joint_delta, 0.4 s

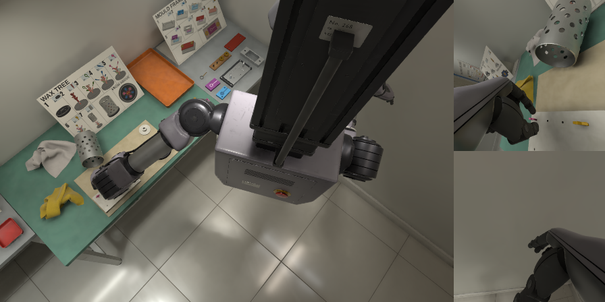R joints 23 9 79 -22 -77 55, 584 -423 273, 6 -1 -100, 56 -83 4, 96, tips 15 -12 123, 26 105 124, 5 106 125, -16 106 122, -40 102 103. L joints -56 40 78 1 -58 119, -100 658 82, -38 0 -93, 18 -98 -7, 5, tips 15 -32 124, 22 -61 125, 5 -43 74, -11 -40 66, -27 -38 60. Torso joints 694. Base. Camera -347 65 1432, 39 7 -92, 27 -96 4

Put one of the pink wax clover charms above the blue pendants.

R500499500499500500500 L490438359192627649499t500500500i500500500m500500499r500500500l500500500
